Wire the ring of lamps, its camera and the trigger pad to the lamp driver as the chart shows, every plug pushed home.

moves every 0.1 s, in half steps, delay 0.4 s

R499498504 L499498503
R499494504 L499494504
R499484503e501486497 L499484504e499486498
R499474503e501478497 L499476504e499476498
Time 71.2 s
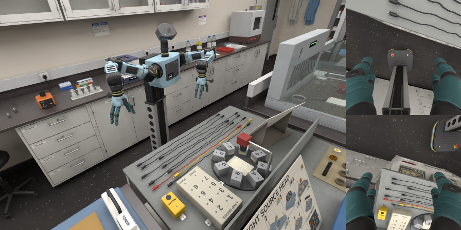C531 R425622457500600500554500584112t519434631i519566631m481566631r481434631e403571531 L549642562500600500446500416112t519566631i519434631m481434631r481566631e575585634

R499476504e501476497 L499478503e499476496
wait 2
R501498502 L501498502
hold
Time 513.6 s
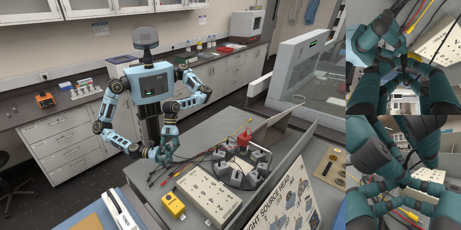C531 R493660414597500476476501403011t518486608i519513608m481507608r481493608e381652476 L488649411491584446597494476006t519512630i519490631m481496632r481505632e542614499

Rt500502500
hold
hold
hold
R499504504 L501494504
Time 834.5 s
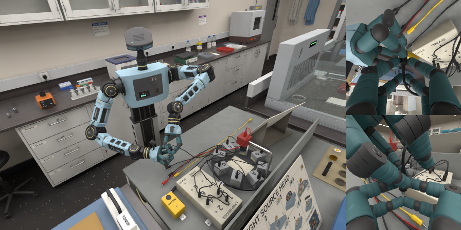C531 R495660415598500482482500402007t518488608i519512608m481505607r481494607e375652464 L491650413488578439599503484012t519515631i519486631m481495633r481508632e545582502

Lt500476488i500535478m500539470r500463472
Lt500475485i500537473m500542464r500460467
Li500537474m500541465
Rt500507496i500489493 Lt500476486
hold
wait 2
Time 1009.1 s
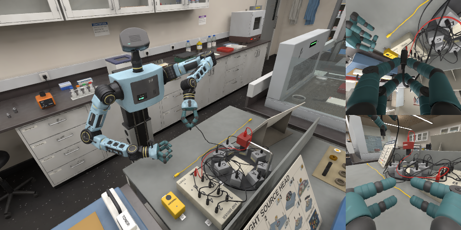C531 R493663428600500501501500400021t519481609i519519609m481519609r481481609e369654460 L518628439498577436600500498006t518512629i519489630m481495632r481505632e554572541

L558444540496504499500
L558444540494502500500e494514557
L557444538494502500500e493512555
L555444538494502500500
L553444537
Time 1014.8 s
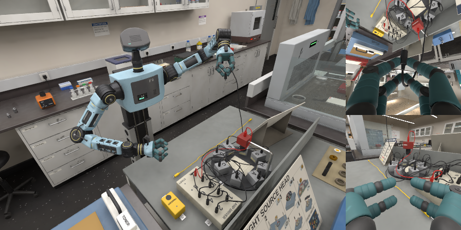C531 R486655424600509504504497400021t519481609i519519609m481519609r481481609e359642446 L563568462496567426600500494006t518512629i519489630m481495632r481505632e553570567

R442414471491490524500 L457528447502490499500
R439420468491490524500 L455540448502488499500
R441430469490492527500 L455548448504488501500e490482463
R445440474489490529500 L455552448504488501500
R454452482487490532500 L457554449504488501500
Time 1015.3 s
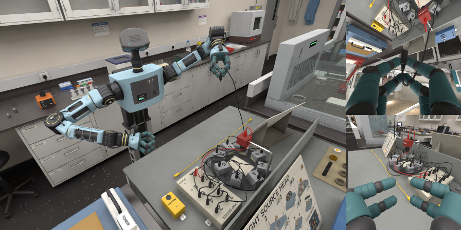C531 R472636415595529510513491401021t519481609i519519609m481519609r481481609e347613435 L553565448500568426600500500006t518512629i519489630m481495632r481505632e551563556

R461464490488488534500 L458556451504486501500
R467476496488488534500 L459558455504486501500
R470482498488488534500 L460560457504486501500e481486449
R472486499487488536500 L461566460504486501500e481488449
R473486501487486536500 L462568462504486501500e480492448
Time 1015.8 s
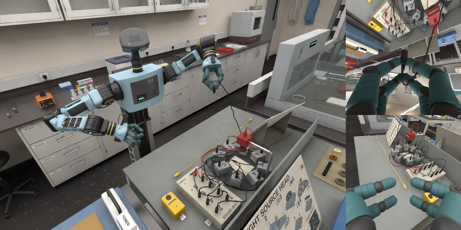C531 R459622409586549514523487404021t519481609i519519609m481519609r481481609e346610436 L544576435507570429600500509006t518512629i519489630m481495632r481505632e549559547

R473486503487486536500 L465570465504486501500e480496446
R476486504487486536500 L467570465504486501500e477498444
R476486504487488536500 L468568467504486501500e474500443
R478486503487488536500 L466568467505486503500e473504439
R478486503487488536500 L466570467505486503500e471508440
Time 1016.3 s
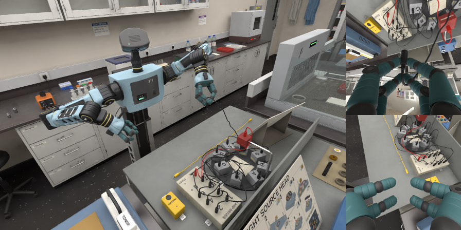C531 R452618408568572515537485408021t519481609i519519609m481519609r481481609e349602430 L535590424514573433598500521006t518512629i519489630m481495632r481505632e545556535

R479486505487486536500 L466566467504486501500
R482492508488486538500 L466564469503486501500
R487502513487486536500 L467560471502486499500
R499518522487488536500 L467558471500486500500
R510534530487488536500 L470556472500486500500
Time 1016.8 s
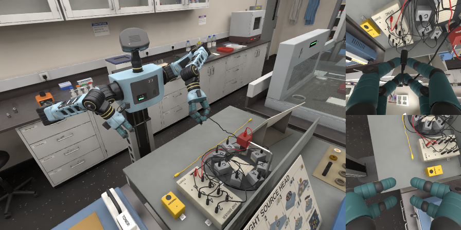C531 R446615408541590512551488415021t519481609i519519609m481519609r481481609e355590423 L527608414521577439594500533006t518512629i519489630m481495632r481505632e538557519

R520550540487488536500 L470556472498486501500
R525556542488486534500 L470552474498486501500e460522450
R519542532493490522500 L480534484
R508520518497496510500 L490514495
R501504508
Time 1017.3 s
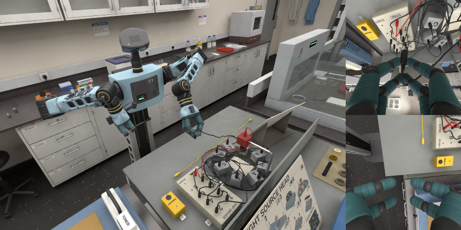C531 R444618411516599506561495421021t519481609i519519609m481519609r481481609e362582419 L520621407527578443591499542006t518512629i519489630m481495632r481505632e532561509

L497498505
hold
hold
hold
R503498503 L503500503
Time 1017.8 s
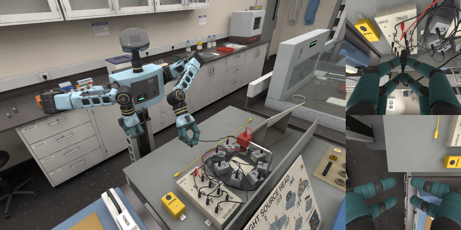C531 R447626416500600501566501425021t519481609i519519609m481519609r481481609e370575416 L517628403530577445588500548006t518512629i519489630m481495632r481505632e527563502

R504498505 L504500505
hold
L502498506
L501498504
R501498502
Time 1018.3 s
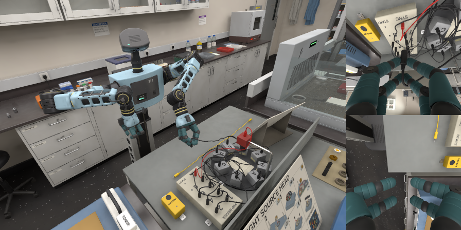C531 R447626416500600501566501425021t519481609i519519609m481519609r481481609e370575416 L517628403530577444588500548006t518512629i519489630m481495632r481505632e527563502

hold
L501498504
L506498506 B500499499
L513498513500498500500 B500497497
L518498517 B499494495
L523498519500496500500 B499492493
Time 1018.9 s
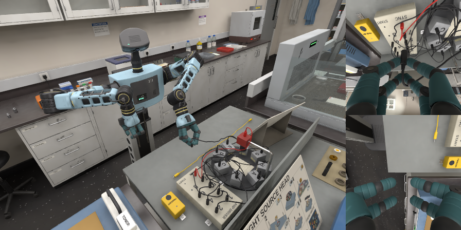C531 R447626416500600501566501425021t519481609i519519609m481519609r481481609e371574416 L517628403530577444588500548006t518512629i519489630m481495632r481505632e527563503

L529498524 B499491492
L537498528500496500500 B499490491
L543500534500494500500 B499488489
L549498538500494500500e523488530 B499487488
L551498540500494500500 B499486488
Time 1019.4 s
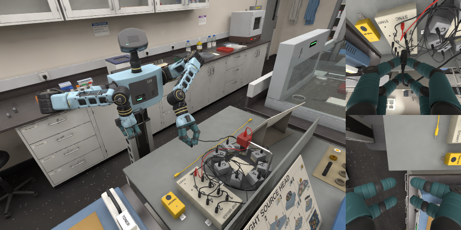C531 R443626415500600501564501423021t519481609i519519609m481519609r481481609e367574416 L516628403530577444588500548006t518512629i519489630m481495632r481505632e527563502

L554498541502494499500 B499486487
L556500542502492499500 B499485486
L559500543502492499500 B498484485
L562500545500492500500 B498484485
L560498545500492500500e529494541 B498484486
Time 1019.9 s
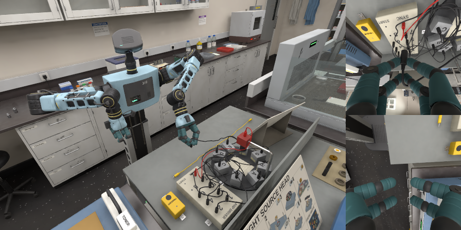C531 R433626410500600501561501421021t519481609i519519609m481519609r481481609e357575415 L516628403530577444588500547006t518512629i519489630m481495632r481505632e527561501

L559498543500492500500 B499485487
L556498540500494500500 B499486487
L553500539500494500500 B499486487
L551500538500494500500 B499487488
L543500534502494499500 B499489490
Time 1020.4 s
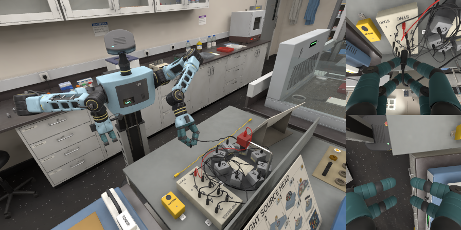C531 R418626405500600501556501417021t519481609i519519609m481519609r481481609e342574414 L516628403530577444588500548006t518512629i519489630m481495632r481505632e525559501

L537500530 B499490491
L534498526500496500500e510498522 B499491492
R501498504 L529498522 B499493494
L520498516500496500500 B499495496
L515500512 B500497497
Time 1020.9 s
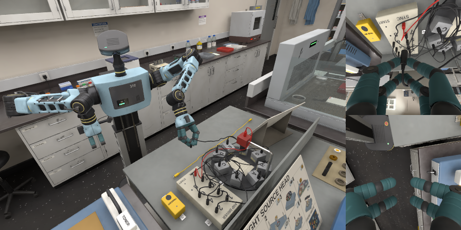C531 R408626402500600501553501415021t519481609i519519609m481519609r481481609e333574414 L516628403530578445588500547006t518512629i519489630m481495632r481505632e525560501

hold
hold
hold
hold
hold
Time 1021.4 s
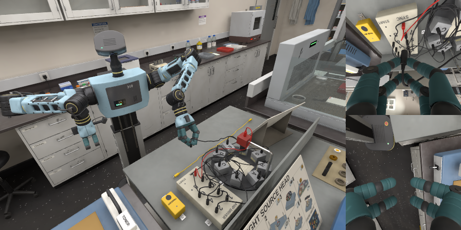C531 R403626401500600501551500414021t519481609i519519609m481519609r481481609e328574415 L516628403530578445588500548006t518512629i519489630m481495632r481505632e523560502

hold
L499498503
hold
hold
L491514480500498500500e499522471
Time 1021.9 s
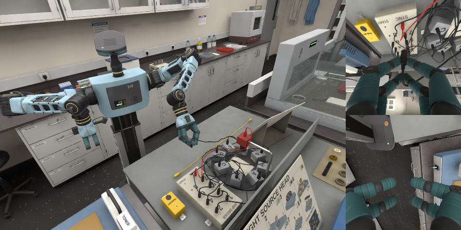C531 R403626401500600501551501414021t519481609i519519609m481519609r481481609e328574415 L516628403530578445588500548006t518512629i519489630m481495632r481505632e524560502

L481530456500494500500e495544442
L473542439500492500500e490556425
L474542435498492501500
L478544440498494501500
L483546449498494501500
L488548458497494499500
L493550462
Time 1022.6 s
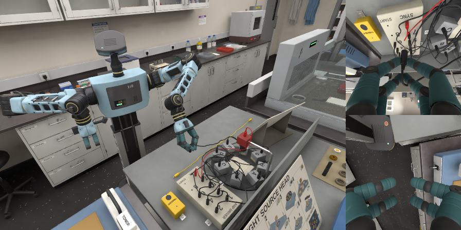C531 R403626401500600501551500414021t519481609i519519609m481519609r481481609e328574415 L514633396532578446586499550006t518512629i519489630m481495632r481505632e523566494

L499552466498496501500
L504554469
L506556473498496501500e476538466
L504552475
L503534484
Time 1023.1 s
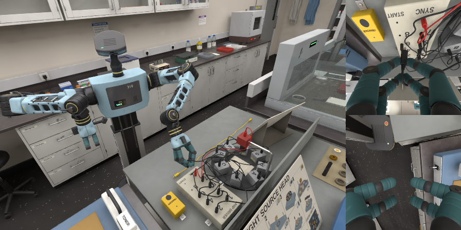C531 R403626401500600501551500414021t519481609i519519609m481519609r481481609e328574415 L511644384535578448584499555006t518512629i519489630m481495632r481505632e517574481

L501516496
hold
hold
hold
hold
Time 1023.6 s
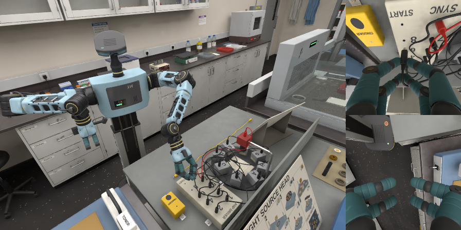C531 R403626401500600501551501414021t519481609i519519609m481519609r481481609e328574415 L512655377536578448582500557006t518512629i519489630m481495632r481505632e512582474

hold
hold
L499498503
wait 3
L506510500497500503500
L511522496494500506500
L515532493492500509500
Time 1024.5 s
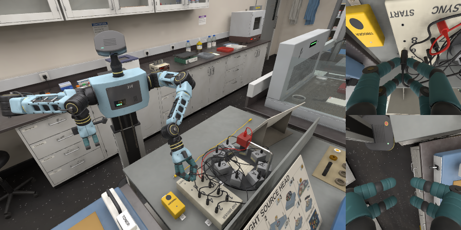C531 R403626401500600501551501414021t519481609i519519609m481519609r481481609e328574415 L512656377536578448582500557006t518512629i519489630m481495632r481505632e512582473

L513532496492500509500
L509522497494500506500
hold
hold
L499498504
hold
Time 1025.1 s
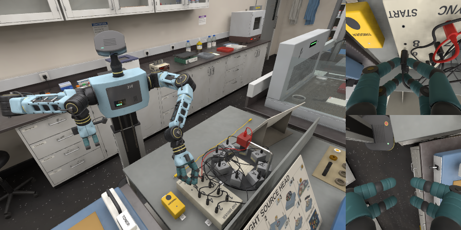C531 R403626401500600501551501414021t519481609i519519609m481519609r481481609e328574415 L514661376532577445582506557006t518512629i519489630m481495632r481505632e513586474

hold
L501502502499500498500
L500506500499500496500
L498508501498500494500
L499510503498500494500
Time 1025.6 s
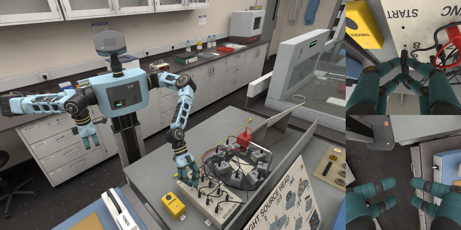C531 R403626401500600501551501414021t519481609i519519609m481519609r481481609e328574415 L514662375531577444582508557006t518512629i519489630m481495632r481505632e514587474

L502508499
L504508499
L505506496
L505504496
L504504494
